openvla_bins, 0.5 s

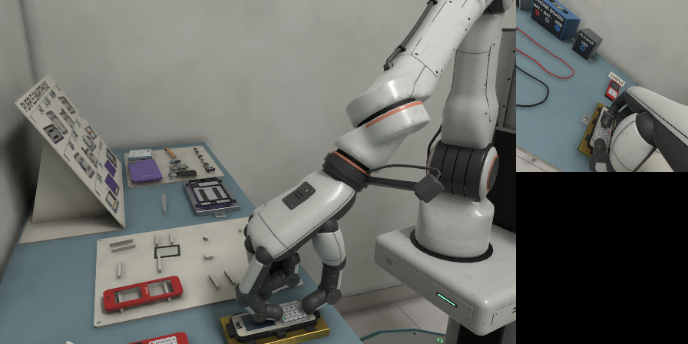R 45 192 584, 1 94 34, -96 11 -27, 14, tips 24 42 155, 25 90 157, 9 63 92, -14 60 81, -31 59 74. Base. Camera 394, -1 -94 -34

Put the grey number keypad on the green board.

124 120 126 128 136 133 28 128 125 129 128 132 130 128 128 130 128 127 130 128 128 128 128 128 128
